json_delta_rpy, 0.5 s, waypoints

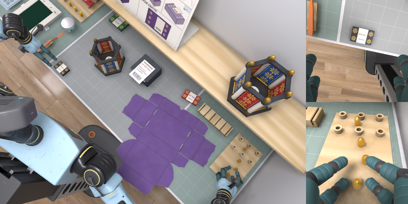R 350 -706 37, 76 -6 -65, -8 -100 0, 25, tips 19 -21 131, 19 21 131, -19 21 131, -19 -21 131. L 326 322 190, 0 0 -100, 0 -100 0, 112, tips 19 66 131, 19 -66 131, -19 -66 131, -19 66 131. Base. Camera 173 -390 1154, 24 15 -96, 54 -84 0

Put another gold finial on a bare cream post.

{"right": {"position": {"x": -0.6, "y": -0.2, "z": -1.9}, "grip": 0.11, "thumb": {"thumb_x": 0.0, "thumb_y": 6.6, "thumb_z": 0.0}, "index": {"index_x": 0.0, "index_y": -7.8, "index_z": 0.0}, "middle": {"middle_x": 0.0, "middle_y": -7.8, "middle_z": 0.0}, "ring": {"ring_x": 0.0, "ring_y": 7.8, "ring_z": 0.0}}, "left": {"position": {"x": -0.1, "y": -0.1, "z": 0.0}}, "base": {"forward": 0.1, "left": 0.2, "turn_left": 0.0}}
